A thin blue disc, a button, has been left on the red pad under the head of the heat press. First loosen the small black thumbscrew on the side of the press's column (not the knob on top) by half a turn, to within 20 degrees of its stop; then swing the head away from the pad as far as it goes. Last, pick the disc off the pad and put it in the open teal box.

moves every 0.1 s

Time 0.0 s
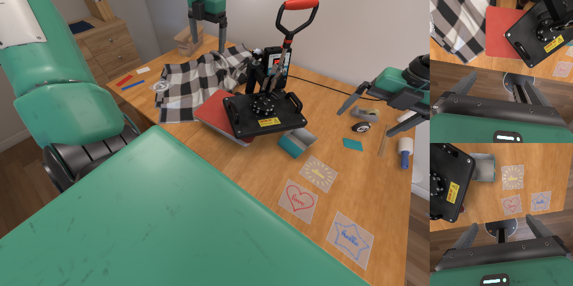C557 R603576314500600499577499437110e644540232 L495563390500600500577500437110e412501347

R500499498 L500499498
R500502498 L500501498
R500508499e500509501 L500507498e503508502
R500515499e500517501 L500515499e503516501
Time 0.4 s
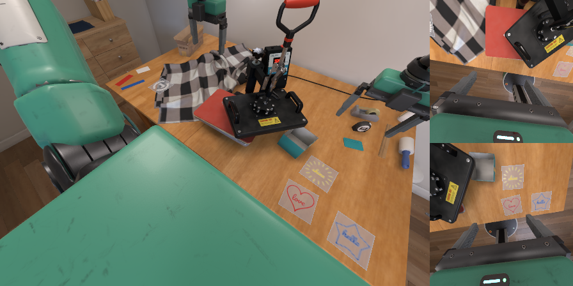C557 R603576314500600499577499437110e644539232 L495564390500600499577500437110e412500348

R500521499e500523501 L500522499e503521501
R500526498e500525501 L500526499e503522502
R500524498e500524501 L500523498e503522502
R500520498e500522501 L500519498e503521502
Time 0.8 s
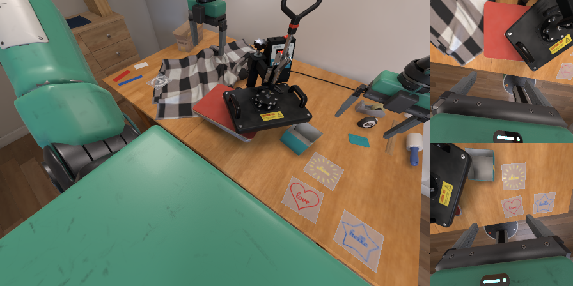C557 R603577314500600499577499437110e644540232 L495565390500600499577500437110e412500348

R500518498e500521501 L500518498e503520501
R500520498e500522501 L500520498e503521501
R500520499e500522501 L500520498e503521501
R500518499e499521501 L500517498e503520501
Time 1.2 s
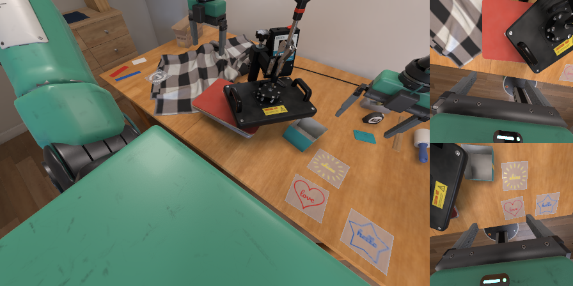C557 R603577314500600499577499437110e644539232 L495565390500600499577500437110e412500348

R500512498e499517501 L500512498e503517500
R500505498 Le503509501
hold
hold
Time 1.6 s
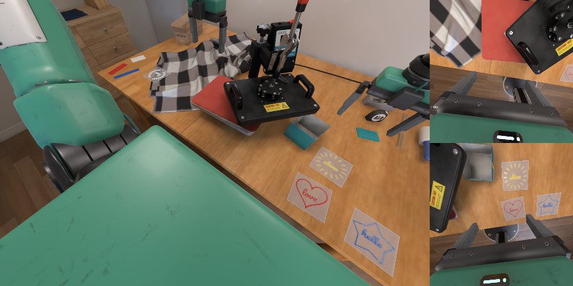C557 R603575314500600499577499437110e644540232 L495563390500600500577500437110e412501347

hold
L500500499
hold
L499499499
L497498500501499499500
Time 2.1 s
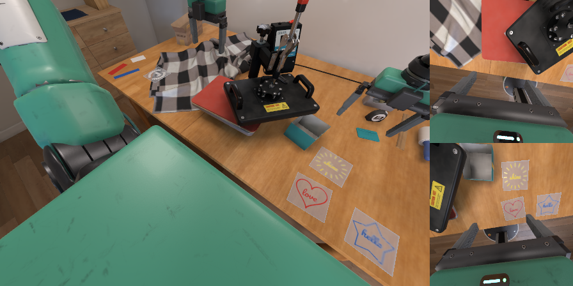C557 R603576314500600499577499437110e644540232 L495563390500600499577500437110e412501347

L494497502501498499500
L490496505500497498500e496500497
L488495507500495497500e493499495
L485495508501494497500e490501494
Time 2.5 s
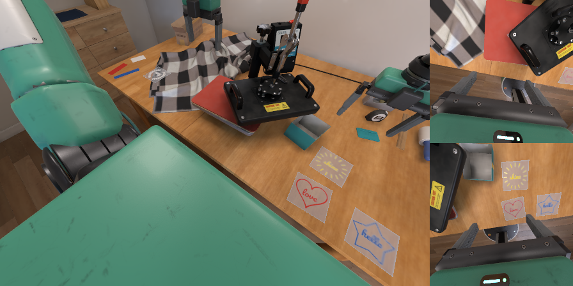C557 R603576314500600499577499437110e644540232 L491562393503600500580498441110e409501346

L482495509501493496500e487503493
L479495510501493495500e484505492
L476495511501492494500e483506491
L474496512501491494500e481507490
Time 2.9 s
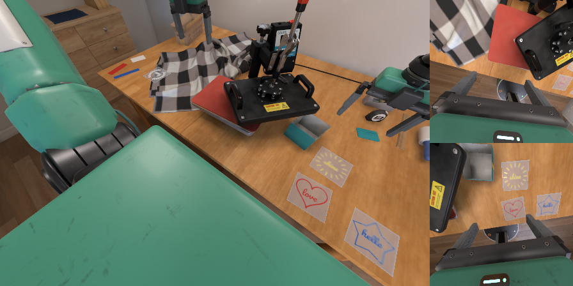C557 R603576314500600499577499437110e644540232 L482560398510599502586492450110e401504342

L473497512501490493500e481509491
L472499513500490492500e479512490
L471501513500490492500e480515491
L471504512500490491500e480517491
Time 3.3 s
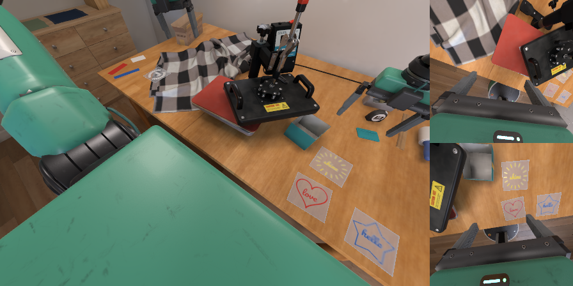C557 R603576314500600499577499437110e644540232 L472560404520598504591483462110e391510337

L473506511499490490500e480519491
L474509511499491490500e482522494
L477512511499491490500e483524495
L480514511498491490500e485526496
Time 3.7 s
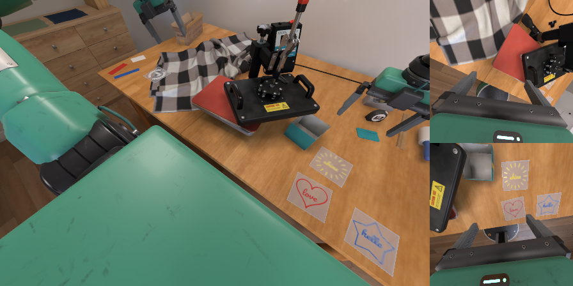C557 R604576314500600499577499437110e644540232 L459565411536593507591466477110e382520333

L484516510497492489500
L489519510497493489500e490530501
L494520509497493490500e493531504
L500521509498494490500e495532505
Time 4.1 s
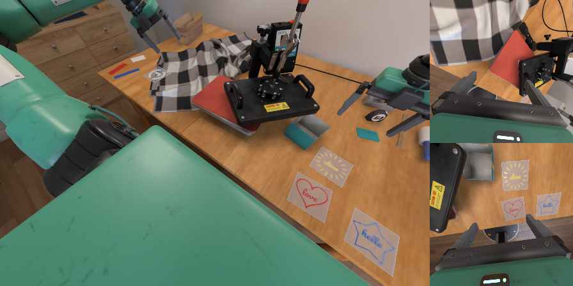C557 R604576314500600499577499437110e644540232 L454573416550586508586451490110e377532332

L505521509498495490500e498532507
L510521509497496490500e502532511
L515520509497497491500e505530513
L520518508497498492500e507528514
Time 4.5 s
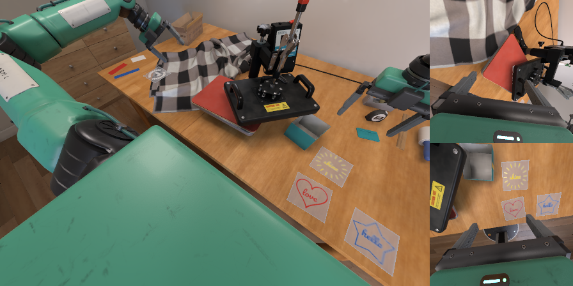C557 R604576314500600499577499437110e644540232 L458583420562578508578438497110e377545336

L523515507498499492500e509525515
L526512508498500493500
L528511507498500494500
Re498500502 L529509506499500495500e515515516
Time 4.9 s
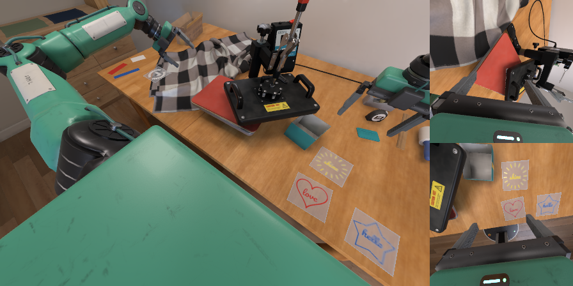C557 R604575314500600499577499437110e644540232 L469589424570571505571430500110e381555342

L530505505500501495500e515511516
R500499498 L531501505500501496500e517509517
L529502504500501497500e517508517
L527500504500501497500e516505515
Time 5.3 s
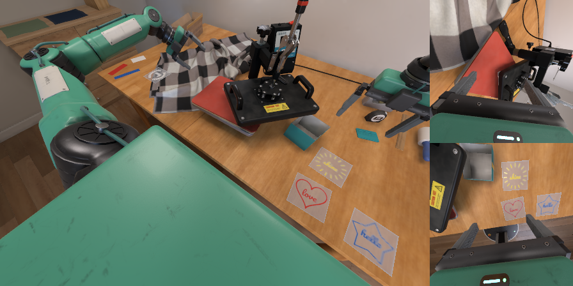C557 R604576314500600499577499437110e644541232 L480592427574567504567426500110e388559348

L526498503501502498500e516502515
L524496502501502498500e516500514
L521496502e514499512
L519496501501501499500e513500510
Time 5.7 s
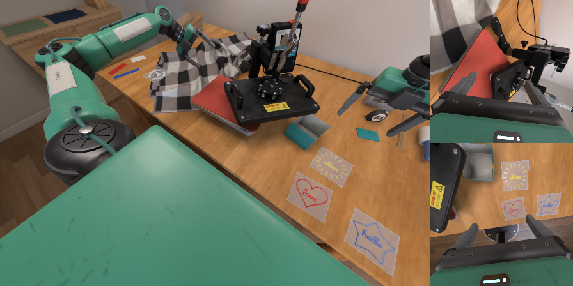C557 R603575314500600499577499437110e644540232 L492591429576565502565424498110e394558353

L516495501e511500508
L513496500e509497507
L510497500501500500500
L507496500
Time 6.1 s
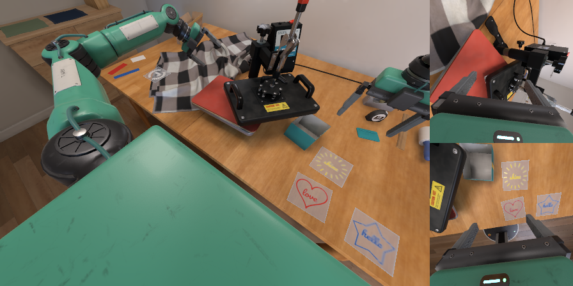C557 R603576313500600499577499437110e644540232 L498590430577564502564423497110e397557356

L505497499
hold
hold
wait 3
L500498498
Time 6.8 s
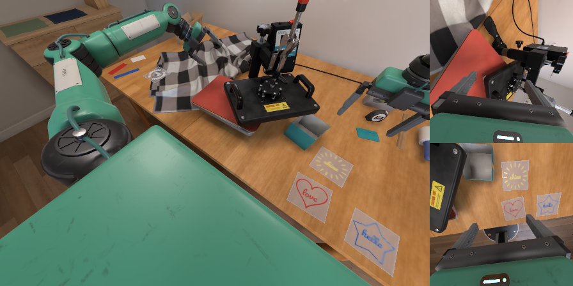C557 R603576313500600499577499437110e644540232 L500589430577564502564423496110e398558356

L500497497
hold
hold
L502500500500500499491
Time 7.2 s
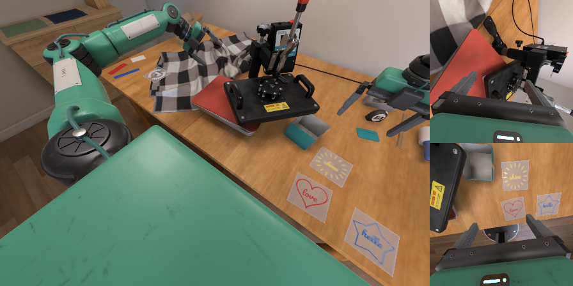C557 R603576314500600499577499437110e644540232 L500589429577564502564423496110e398557356

L513503506500499498500
L525507513499498497485
L536511520499497495500
L542513524499496493487e538509521
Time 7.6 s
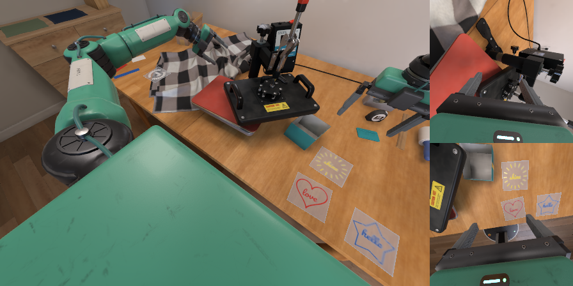C557 R604576314500600499577499437110e644540232 L509592435580560504560420499087e406560361

L544513525498495493500
L544512525498495493486
L544513525498495493500
L543512525499495494492
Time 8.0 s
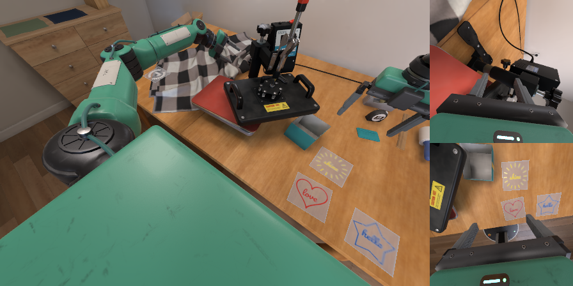C557 R603575313500600499577499437110e644540232 L531600448586551508551414506052e424566369

L536510520499496495500
L526508514499496496500
L513503507500497497500
L504499501
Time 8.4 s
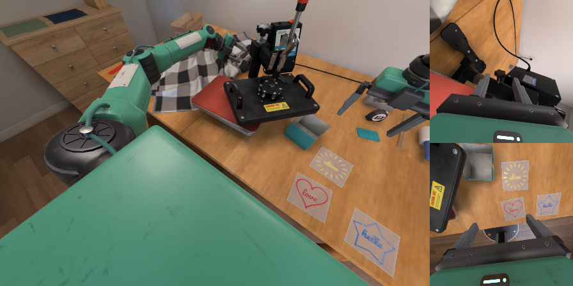C557 R603576313500600499577499437110e644540232 L540603454588547511546412509052e437571371

hold
hold
L505502498502500494500
L510505498503500486500
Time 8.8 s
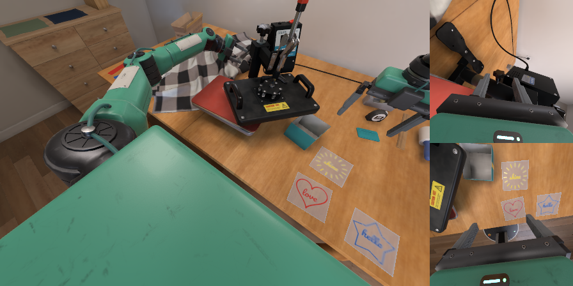C557 R603575313500600499577499437110e644540232 L541604454591541511540409508052e438572371

L513509499504500480500e515542492
L516509499505500475500e525553488
L518509498506500475500e536552486
L520507498505500477500e546543486
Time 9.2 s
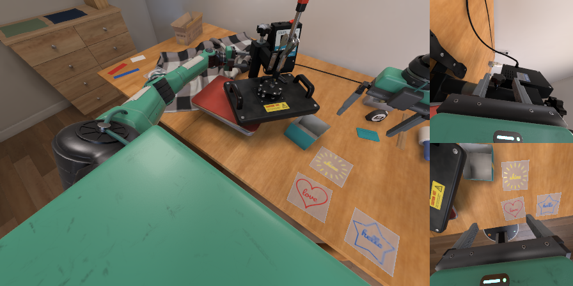C557 R603576313500600499577499437110e644540232 L549608454599506513506400501052e446592366

L520503498504499481500e547528489
L518501497503499486473e541515492
L511498497502500493500e527505497
Le513500500
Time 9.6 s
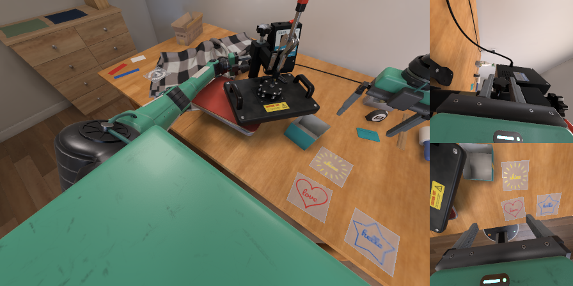C557 R603576313500600499577499437110e644540232 L554609454599489513490401498035e460601363

L501498498500500499500
hold
hold
hold
L501499497499500506500
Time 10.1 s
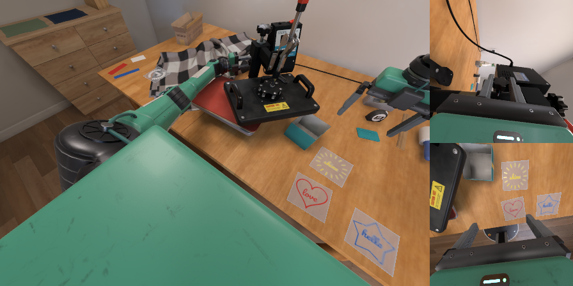C557 R603576313500600499577499437110e644540232 L554609454599489513490401498035e461601363

L502499497497500513500e491493504
L502500497496500519500
L502500497496500521500
L501500497496500522500
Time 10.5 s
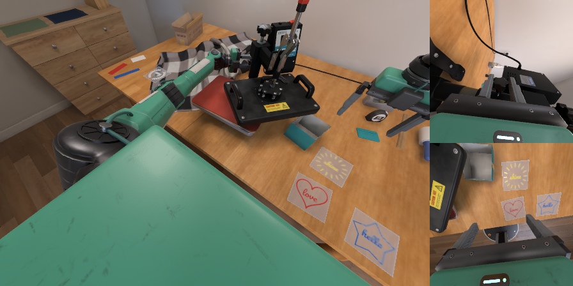C557 R603576313500600499577499437110e644540232 L555610454598514513514401503035e455595366

L501500497496501522500
L501500497496501522500
L502500497496501522500
L501500496496501522500
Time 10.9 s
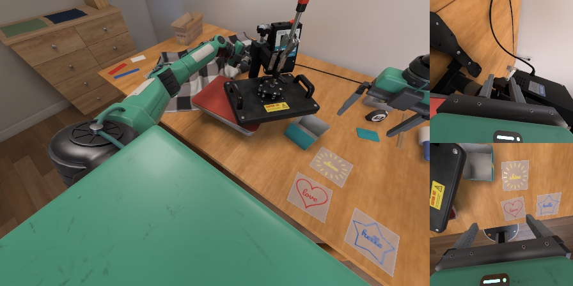C557 R603576313500600499577499437110e644540232 L554610454588546511545411510035e453583370

L501500496496501522500
L501500496496501522500
L501500496496501521500
L501499496497501518500
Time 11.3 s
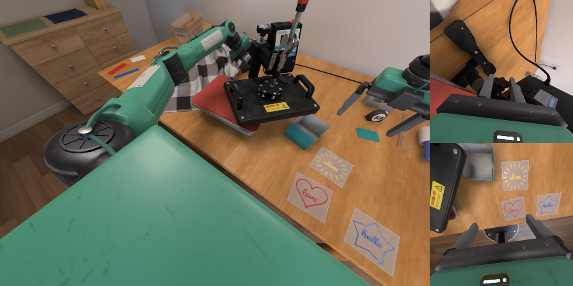C557 R603576313500600499577499437110e644540232 L553611454569572507571431515035e462571373

L501499496497501515500
L501498496499501509500
L502498496500501503516
hold
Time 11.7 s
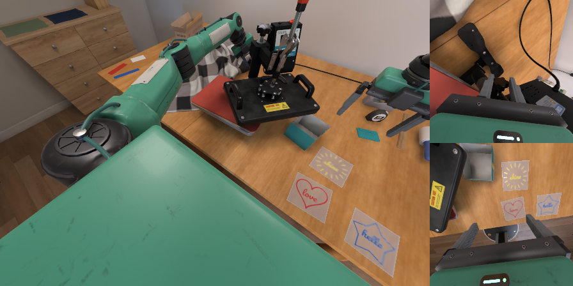C557 R603576313500600499577499437110e644540232 L553611454558581505580442517041e470566372

L501498497
hold
L499499499501500499500
L499498498502500490500
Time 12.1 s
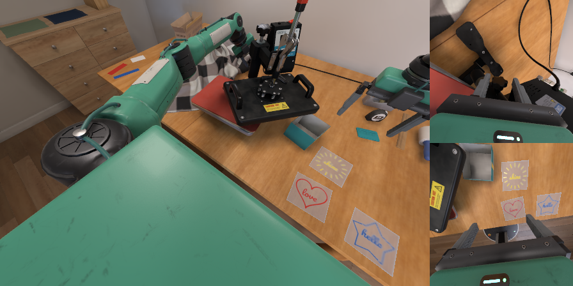C557 R603576313500600499577499437110e644540232 L554611454558581505580442516051e470566373

L500498498504500480500
L499497499505500474500
L501496499506500470500e473535493
L502496498507500468500
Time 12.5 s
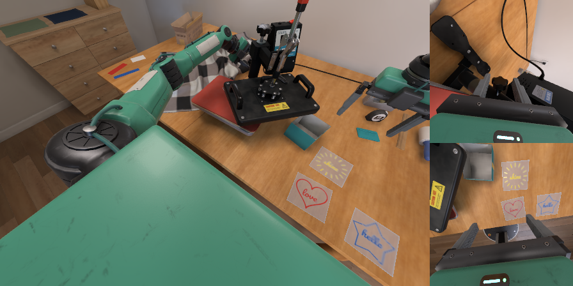C557 R603576313500600499577499437110e644540232 L555610453583555510554416511051e455579371

L501496498507500468500
L500496499507500468500
L500496499506500469500
L500497499505500473500
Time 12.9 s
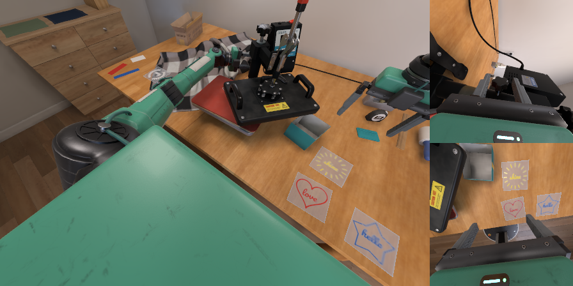C557 R603576313500600499577499437110e644540232 L555609454599510513510401502051e455597365

L500497498505499478475
L500498497503499487500
L499499497501500495500
hold
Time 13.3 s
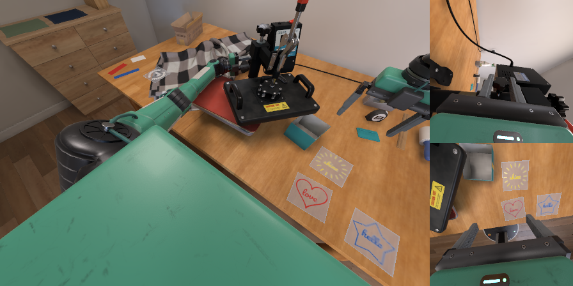C557 R603576313500600499577499437110e644540232 L554609454598489514489401498035e461602362

L500498498500500501500
L500498498499500507500
L500499498497500513500
L500499498496501518500
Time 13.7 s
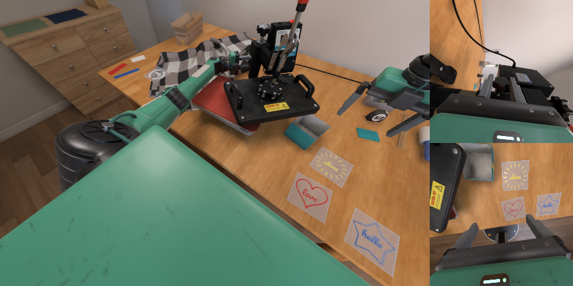C557 R603576313500600499577499437110e644540232 L555609454599496514496400499036e458601363

L500499498496501521500
L500499498496500522500
L500499498496501522500e497468512
L500499497496501521500
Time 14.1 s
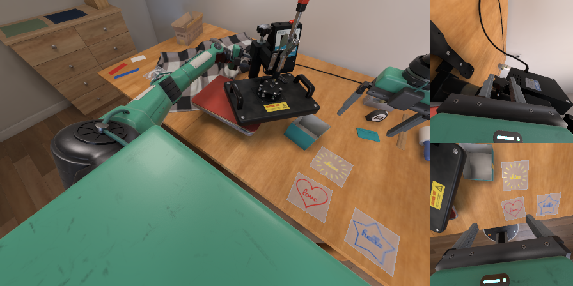C557 R603576313500600499577499437110e644540232 L555610454595527513527404506036e453589368

L500499497496501521500
L500499497496501521500
L500499497496501521500
L500499497496501521500
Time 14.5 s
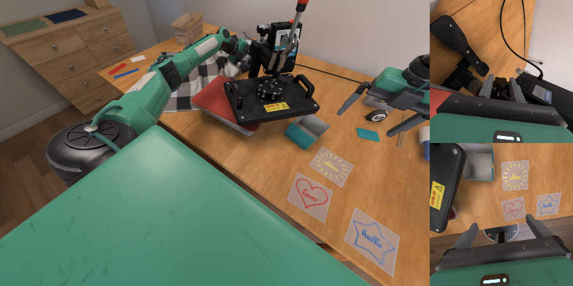C557 R603576313500600499577499437110e644540232 L554611454582557510556418512036e456577372

L500499497496501521500
L500498497497501518500
L500498497498501514500
L501497497499501508500
